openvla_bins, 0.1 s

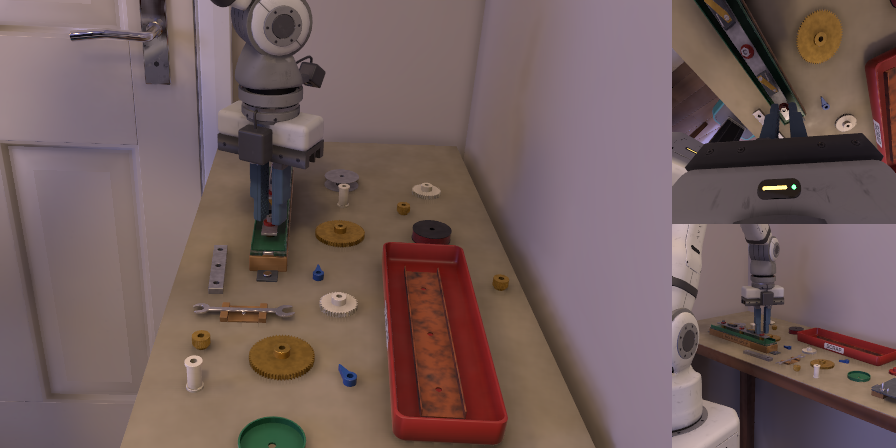R -77 -16 851, -5 88 47, 91 23 -34, 13. Base. Camera 444, 5 -88 -47

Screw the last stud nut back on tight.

128 128 128 130 90 108 30 128 128 128
